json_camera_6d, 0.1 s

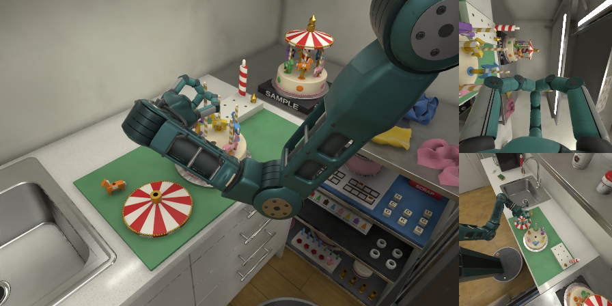R -60 -145 717, 48 -56 67, 45 -50 -74, 4, tips 0 -8 137, 6 3 138, -14 8 137. Base. Camera 654, 2 -75 -66
{"arm": {"position": [-0.060, -0.145, 0.717], "rotation": [-0.749, -0.662, -0.016, 0.454, -0.496, -0.740], "gripper": 0.004, "thumb": [0.000, -0.008, 0.137], "index": [0.006, 0.003, 0.138], "middle": [-0.014, 0.008, 0.137]}, "base": [0.000, 0.000, 0.000]}

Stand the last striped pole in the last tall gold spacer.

{"arm": {"position": [-0.061, -0.135, 0.726], "rotation": [-0.751, -0.660, -0.016, 0.453, -0.498, -0.739], "gripper": 0.000, "thumb": [0.000, -0.005, 0.134], "index": [0.001, 0.000, 0.133], "middle": [-0.008, 0.005, 0.134]}, "base": [0.000, 0.000, 0.000]}
